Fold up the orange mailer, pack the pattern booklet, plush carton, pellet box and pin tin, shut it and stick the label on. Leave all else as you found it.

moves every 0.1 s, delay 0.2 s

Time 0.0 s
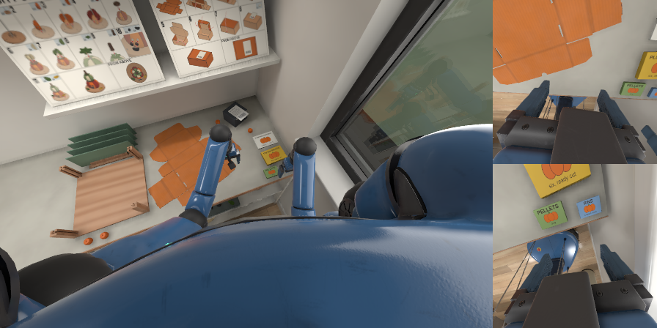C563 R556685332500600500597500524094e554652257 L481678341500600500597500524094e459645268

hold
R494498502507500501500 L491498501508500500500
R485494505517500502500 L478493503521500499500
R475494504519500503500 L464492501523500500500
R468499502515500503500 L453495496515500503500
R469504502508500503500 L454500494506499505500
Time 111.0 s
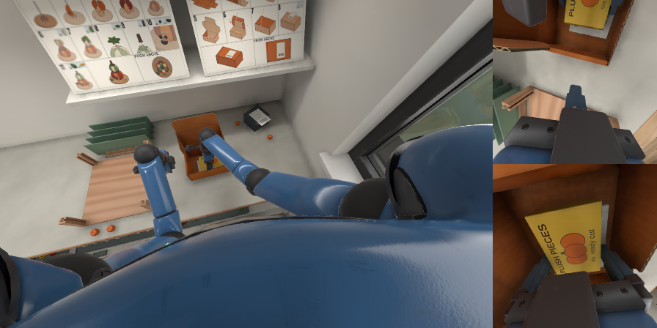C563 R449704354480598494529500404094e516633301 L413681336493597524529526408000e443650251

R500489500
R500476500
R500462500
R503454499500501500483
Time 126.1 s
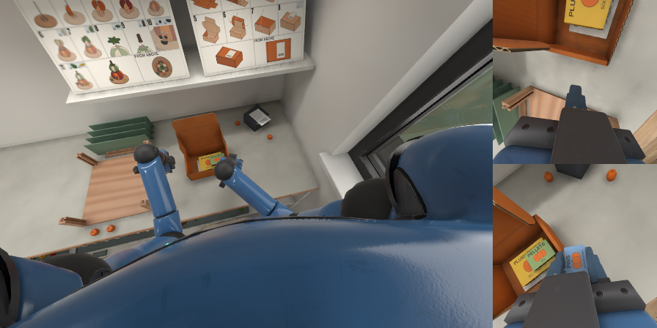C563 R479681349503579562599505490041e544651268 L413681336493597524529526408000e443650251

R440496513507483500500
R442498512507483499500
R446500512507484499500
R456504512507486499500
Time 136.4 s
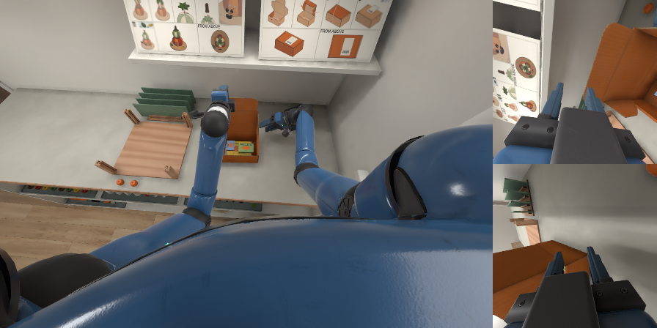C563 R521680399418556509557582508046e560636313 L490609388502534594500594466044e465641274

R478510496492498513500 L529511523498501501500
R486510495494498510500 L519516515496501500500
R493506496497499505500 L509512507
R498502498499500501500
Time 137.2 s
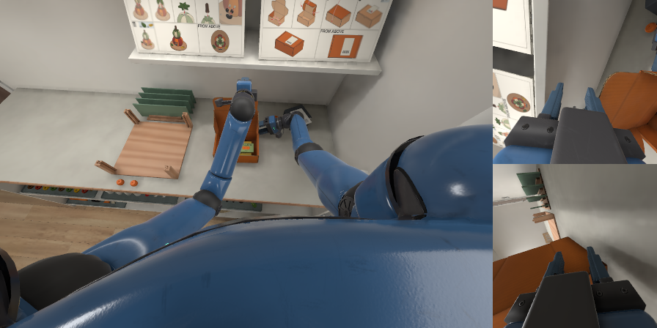C563 R512684397409541502541591499046e559627324 L502615398503537593499593463044e472635282

L499500501
R499500500
L499500500
hold
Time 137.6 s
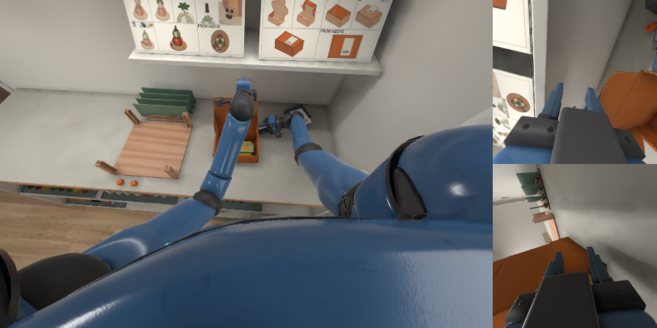C563 R512684397409541502541591499046e559627323 L501615398503537593499593463044e471635282

hold
hold
R492503496 L499506498
R484505491500501500500 L499512495
R485505490 L498510484
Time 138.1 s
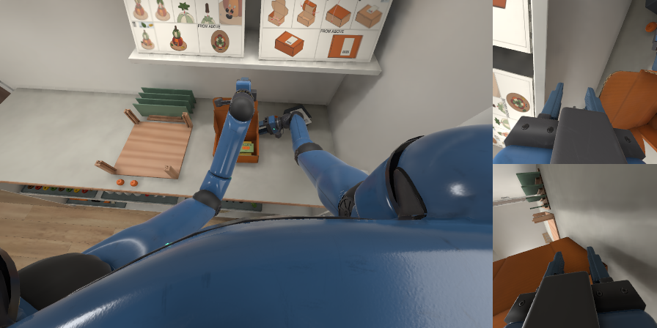C563 R509685396409541502541591499046e558628322 L501617398502537593499593463044e471636282

R492503492 L498506473
R497501496 L498509473
L499512479
R499501500 L499517486
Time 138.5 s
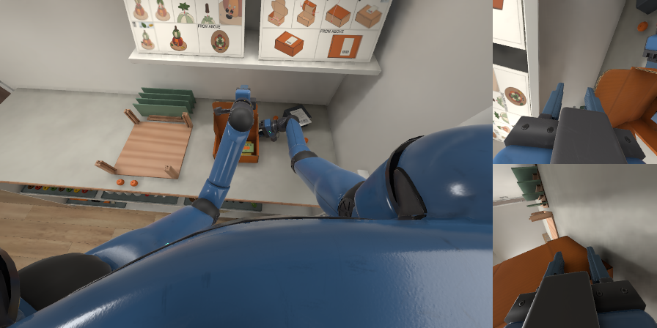C563 R507686394409541503541591499047e556632318 L501618389503536593499593464042e469641275

L499522491
L499528496
L499532501497501500500
L500527503493501500500
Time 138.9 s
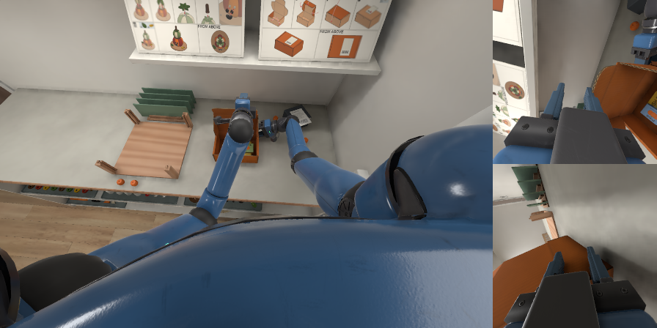C563 R506686394409541503541591499046e556632319 L501624384502537593499593464042e467644269

L499524500488500501500
L499522491484499501500
L499526483481499501500
L499524478480500501500
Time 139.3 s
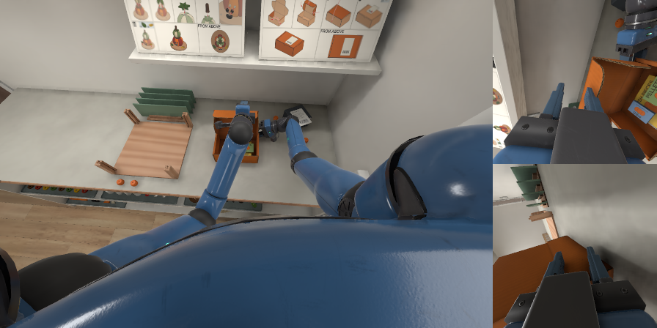C563 R506686393409541502541591499046e556632318 L501634382502550586499586450043e467643270

L499527473479500501500
L498531472479500501500
L499536474478500501500
L499539481478500501500
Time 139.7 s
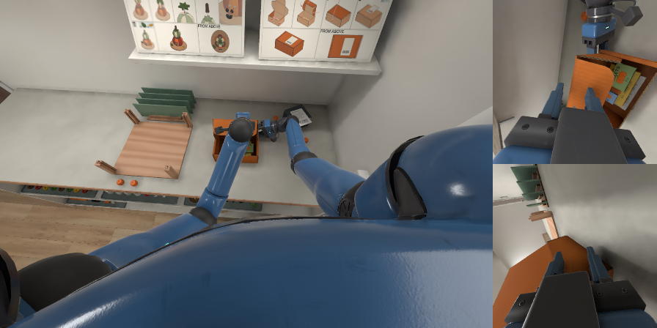C563 R506686393409541502541591498046e556632318 L500645371502573568498568427043e468643270

L499540488479500501500
L499536493482500501500
L500530495485500500500
L499525495489500500500
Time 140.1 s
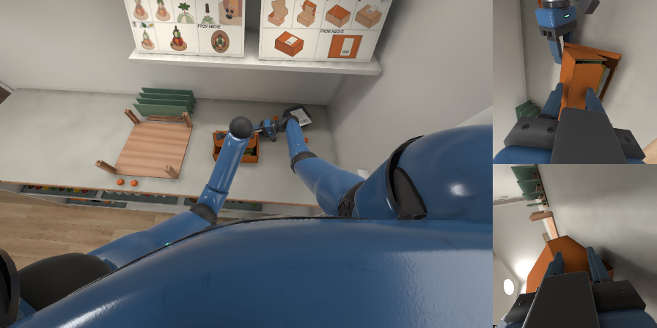C563 R506686393409541502541591499046e556632318 L500661364501590543497543410045e468641274

L499522493493500500500
L499517486490500500500
L499513480486500501500
L499513481484500501497
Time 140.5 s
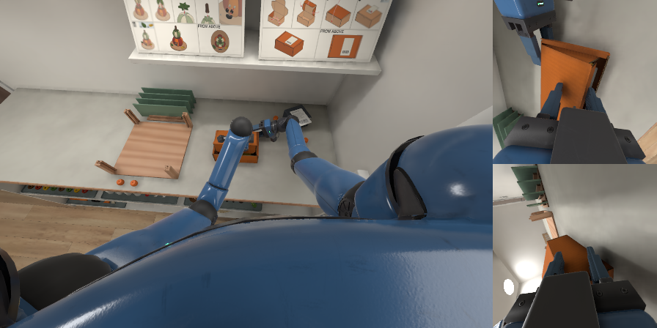C563 R506686393409541502541591498046e556632318 L500670359501596527497527404047e468641275

L500515484483500500500
L500515489482500500500
L499514493484500501500
L499511496490500501500
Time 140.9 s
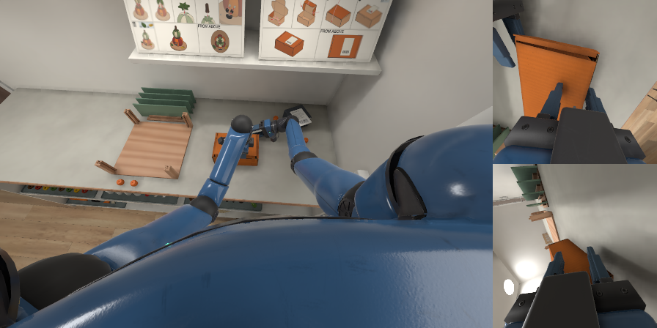C563 R506686393409541502541591498046e556632318 L500676353500600502497502400044e469638280

L500507498
hold
hold
hold
